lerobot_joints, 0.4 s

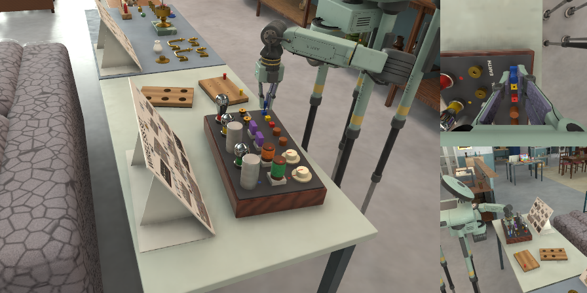R joints -92 102 71 135 68 95 53, 519 119 117, 0 0 -100, -99 14 0, 13. Torso joints 615. Base. Camera 1056 1072 727, -29 -75 -60, -94 34 3
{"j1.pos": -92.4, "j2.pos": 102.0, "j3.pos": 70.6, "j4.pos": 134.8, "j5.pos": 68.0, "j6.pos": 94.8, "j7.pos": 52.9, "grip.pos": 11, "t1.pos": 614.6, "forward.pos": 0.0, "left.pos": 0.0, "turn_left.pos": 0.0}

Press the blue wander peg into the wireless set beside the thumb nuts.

{"j1.pos": -92.4, "j2.pos": 101.5, "j3.pos": 71.9, "j4.pos": 135.4, "j5.pos": 69.2, "j6.pos": 94.2, "j7.pos": 52.7, "grip.pos": 5, "t1.pos": 614.5, "forward.pos": 0.2, "left.pos": 0.1, "turn_left.pos": 0.0}
